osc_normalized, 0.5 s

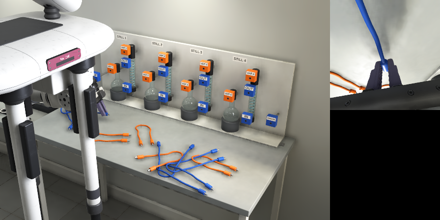R 672 225 38, 9 -42 -91, 97 23 -1, 14. Base. Camera -820 -1004 999, 77 45 -44, 51 -86 1

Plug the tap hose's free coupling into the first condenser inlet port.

[0.131, -0.028, 0.176, 0.006, 0.004, 0.564, 1.00, 0.000, 0.000, 0.000]
